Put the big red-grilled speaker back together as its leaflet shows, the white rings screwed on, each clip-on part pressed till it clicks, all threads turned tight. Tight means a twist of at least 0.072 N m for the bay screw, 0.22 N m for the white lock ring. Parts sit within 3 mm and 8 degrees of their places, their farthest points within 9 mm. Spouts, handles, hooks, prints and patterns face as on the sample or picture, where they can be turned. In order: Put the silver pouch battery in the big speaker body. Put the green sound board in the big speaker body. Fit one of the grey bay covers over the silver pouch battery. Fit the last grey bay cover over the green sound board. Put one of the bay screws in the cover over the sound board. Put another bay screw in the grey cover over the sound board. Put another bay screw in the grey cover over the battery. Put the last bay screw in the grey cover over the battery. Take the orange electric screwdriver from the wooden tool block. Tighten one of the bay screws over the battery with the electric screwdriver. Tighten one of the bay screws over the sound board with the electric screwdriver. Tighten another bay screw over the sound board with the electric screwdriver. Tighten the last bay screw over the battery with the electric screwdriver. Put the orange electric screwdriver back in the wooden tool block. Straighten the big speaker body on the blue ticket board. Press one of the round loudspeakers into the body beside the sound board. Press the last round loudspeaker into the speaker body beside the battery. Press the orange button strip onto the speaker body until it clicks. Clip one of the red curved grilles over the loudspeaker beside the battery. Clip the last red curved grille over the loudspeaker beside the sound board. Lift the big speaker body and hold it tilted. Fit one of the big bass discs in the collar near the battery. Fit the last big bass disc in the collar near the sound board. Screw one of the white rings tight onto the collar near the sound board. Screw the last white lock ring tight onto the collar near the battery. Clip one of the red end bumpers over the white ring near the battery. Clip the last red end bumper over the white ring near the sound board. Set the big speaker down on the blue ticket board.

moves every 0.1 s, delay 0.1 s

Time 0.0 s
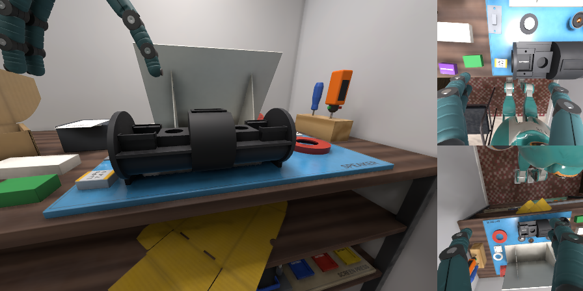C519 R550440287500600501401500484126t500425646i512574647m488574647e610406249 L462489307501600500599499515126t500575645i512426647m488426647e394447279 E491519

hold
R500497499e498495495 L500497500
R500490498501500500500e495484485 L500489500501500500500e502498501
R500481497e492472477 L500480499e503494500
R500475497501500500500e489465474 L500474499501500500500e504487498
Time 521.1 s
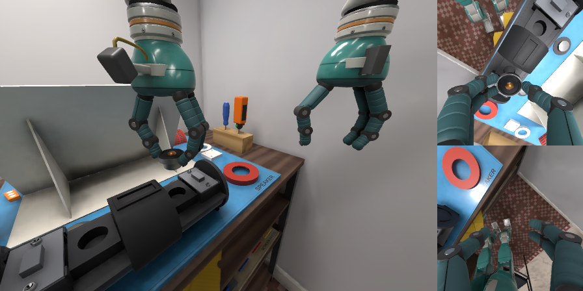C523 R552521316500600500600500492066t500458645i512541647m488541647e616459278 L482525308497600499406497533037t500528645i512473646m488473647e417474275 E491523

L500510500500535500500
L500518500500525500500
L500524500500514500500
L499521500500506500500
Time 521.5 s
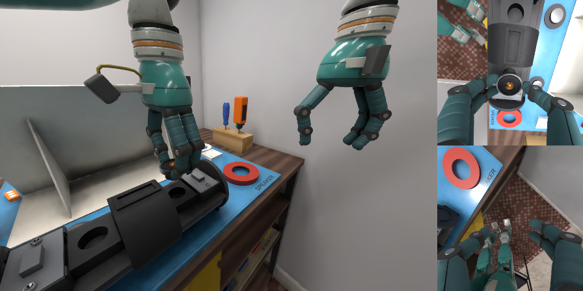C523 R552521316500600500600500492066t500458645i512541647m488541647e616459278 L482532308497600500430498571037t500528645i512473646m488473647e416478274 E491523

L500514500
L500507500
hold
hold
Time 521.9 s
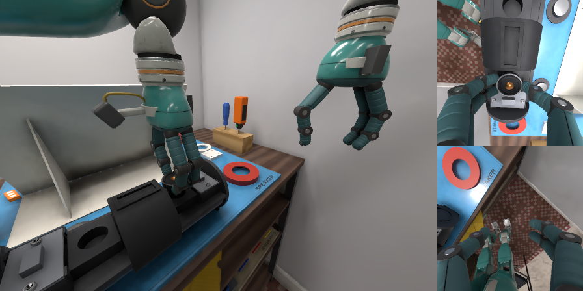C523 R552521316500600500600500492066t500458645i512541647m488541647e616459278 L482536308497600500431498572037t500528645i512473646m488473647e416480274 E491523

L500503500502500499500
L500506500503500497500
L500508500
L500508500
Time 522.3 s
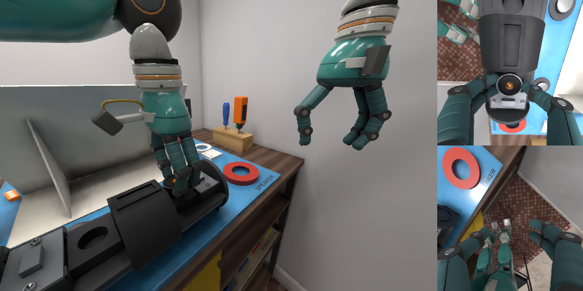C523 R552521316500600500600500492066t500458645i512541647m488541647e616459278 L481538308500600503431498572037t500528645i512473646m488473647e414482273 E491523

L500508500
L500506500
L500503500
hold
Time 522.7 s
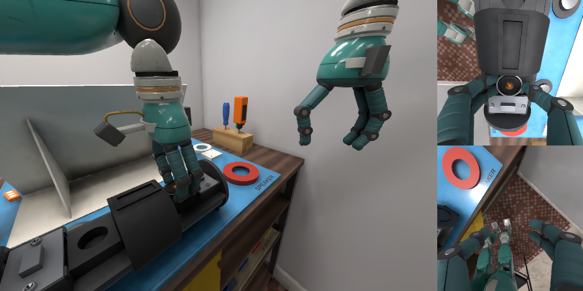C523 R552521316500600500600500492066t500458645i512541647m488541647e616459278 L481541308500600503431498572037t500528645i512473646m488473647e414484273 E491523

hold
Lt500496499i500503499m500503499
Lt500500501i500500501m500501500
Lt500502500i500498500m500498500
Lt500503500i500497500m500497500
Lt500503499i500496500m500496500
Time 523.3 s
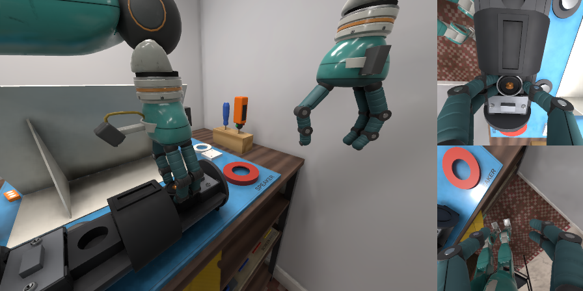C523 R552521316500600500600500492066t500458645i512541647m488541647e616459278 L481541308500600503431498572041t500530646i512472646m488472647e415484273 E491523

Lt500504500i500494500m500495500
Li500494500m500496500
Li500494500
hold
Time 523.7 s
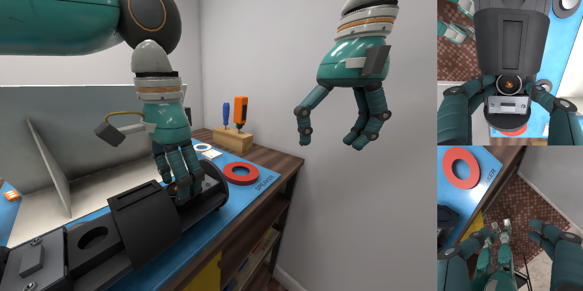C523 R552521316500600500600500492066t500458645i512541647m488541647e616459278 L481541308500600503431498572050t500534646i512466646m488467647e415484273 E491523

Lt500501500i500500501
L500498500
L500495500i500502500
L500493500
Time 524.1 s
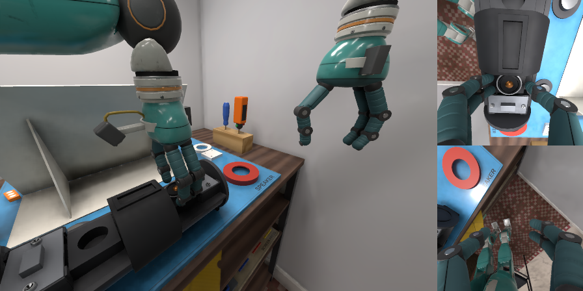C523 R552521316500600500600500492066t500458645i512541647m488541647e616459278 L481540308500600503431498572051t500534646i512465647m488467647e414483273 E491523

L500492500
L500494500
L500497500
hold
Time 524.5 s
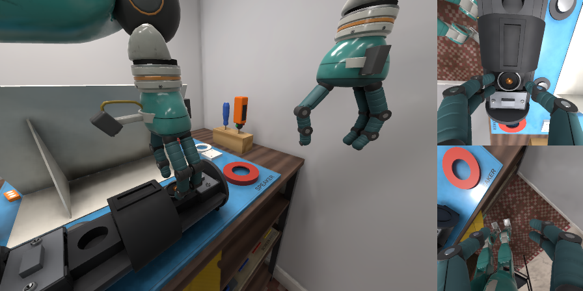C523 R552521316500600500600500492066t500458645i512541647m488541647e616459278 L481538308500600503431498572051t500534646i512466646m488467647e414482273 E491523

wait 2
Lt500491500i500508500m500509500
Lt500488500i500512500m500512500
Lt500487500i500512500m500512500
Lt500498500i500501500m500501500
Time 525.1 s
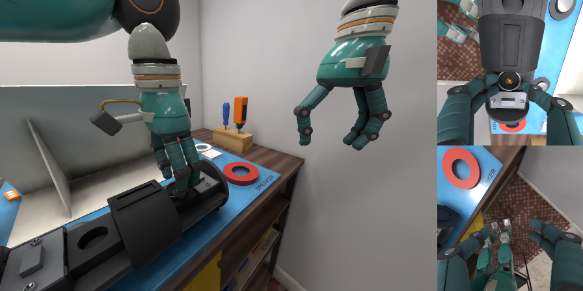C523 R552521316500600500600500492066t500458645i512541647m488541647e616459278 L481538308500600503431498572030t500524646i512476647m488477647e414482273 E491523

Lt500490497i500507498m500507498
Lt500496500i500503500m500504500
Li500504500
Lt500501501i500500501m500499501
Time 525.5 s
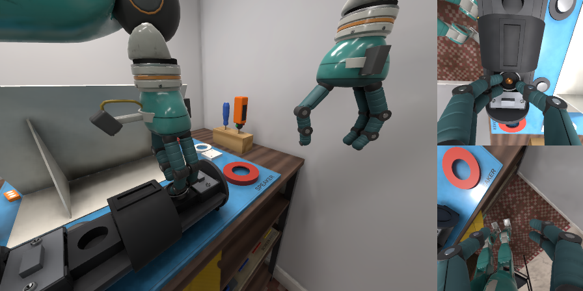C523 R552521316500600500600500492066t500458645i512541647m488541647e616459278 L481538308500600503431498572020t500518645i512480646m488481647e414482273 E491523

Lt500488496i500509498m500509497
Lt500501500i500502500m500501500
L500501500t500503501
L500502500t500506502i500498501
L500503500
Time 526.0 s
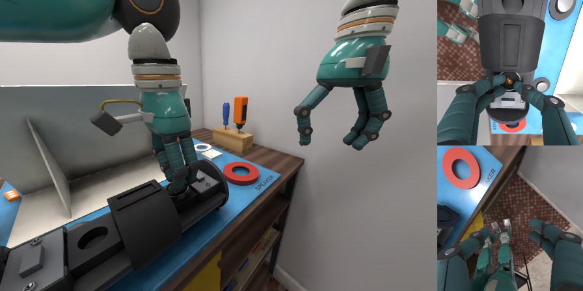C523 R552521316500600500600500492066t500458645i512541647m488541647e616459278 L481538308500600503431498572015t500516645i512484646m488484646e414482273 E491523

L500504500
hold
hold
L500502500
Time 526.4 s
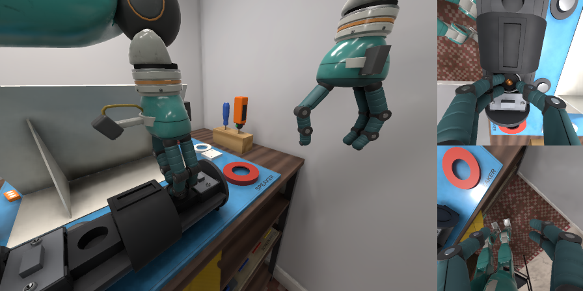C523 R552521316500600500600500492066t500458645i512541647m488541647e616459278 L481539308500600503431498572018t500518646i512483646m488483647e414483273 E491523

L500504500
L500506500
L500507500i500499501
L500508500
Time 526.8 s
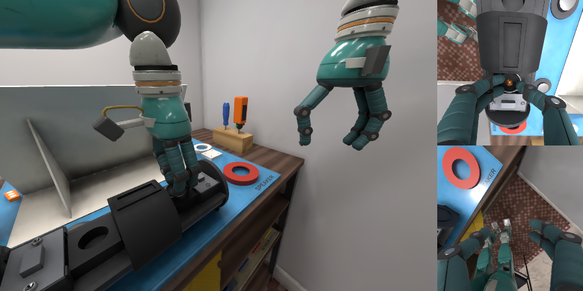C523 R552521316500600500600500492066t500458645i512541647m488541647e616459278 L482539308500600503431498572018t500519646i512483646m488483646e414483273 E491523

L499508501m500498501
L499509501i500497502
Lm500497501
Li500497503
Lt500499499i500496503m500496502
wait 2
L499503501t500509499i500485503m500486502
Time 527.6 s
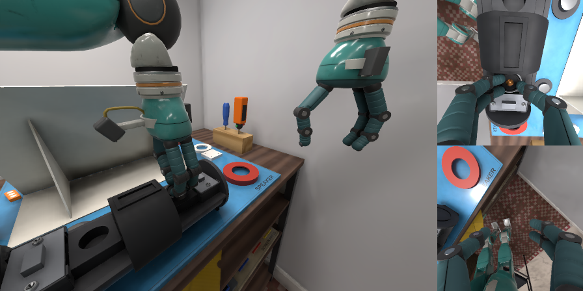C523 R552522316500600500600500492066t500458645i512541647m488541647e616459279 L482540308500600502431499572018t500519645i512484645m488484646e415483273 E491523

L499497501t500519499i500474502m500474501
L500486499t500518500i500470501m500471500
L500474498501499500500t500510501i500476500m500481499
L496469497501497500500i500497499m500498499
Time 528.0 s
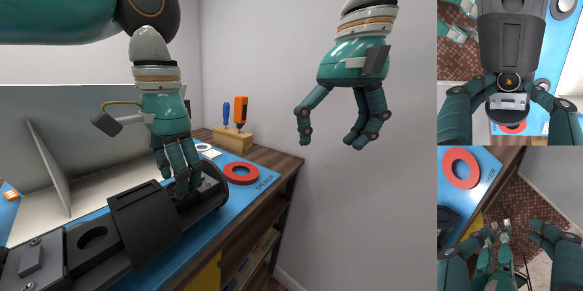C523 R552521316500600500600500492066t500458645i512541647m488541647e616459278 L482535308500600502431498572059t500536645i512460647m488460647e414480273 E491523

L491473493500492500500i500506499m500506500
L479483485500482499500i500509499m500507500
L468494477500471498500
L461500472500465498500i500503500
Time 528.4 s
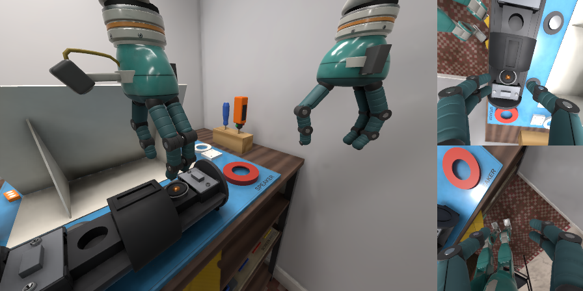C523 R552521316500600500600500492066t500458645i512541647m488541647e616459278 L475525303500600504417498556058t500537646i512462646m488462646e404477269 E491523

L459500470499464498500
L459500470499463498500
L460501470499462497500
L460501470499462497500e462492458
